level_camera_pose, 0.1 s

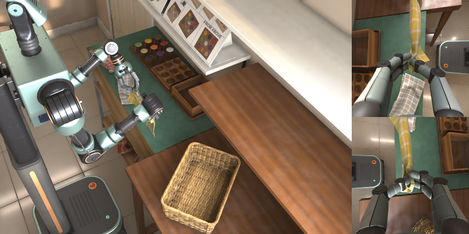R -76 1297 1130, -6 86 51, 84 -24 49, 0, tips 0 -5 141, 12 7 144, -12 8 144. L -174 1297 1297, 43 84 -33, -84 24 -49, 0, tips 0 6 146, 12 -5 147, -12 -5 147. Base. Camera 1484, 2 76 65, 100 -3 0
R481824532494586551584476549000t500500500i500500500m500500500 L457824574543584467416524451000t500500500i500500500m500500500 B500500500

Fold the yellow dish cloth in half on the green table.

Rt500520488i500482491m500482491 Lt500484492i500513494m500514494
